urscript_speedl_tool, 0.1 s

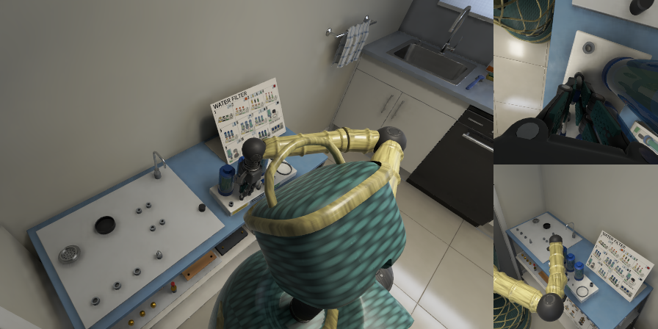R 104 904 691, 0 100 0, -64 0 77, 11. Camera 986, 8 73 67, 99 -11 0

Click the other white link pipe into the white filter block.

speedl(in_tool([0.001, 0.001, 0.000, -0.01, 0.03, 0.00]), a=5)
rq_move(190)
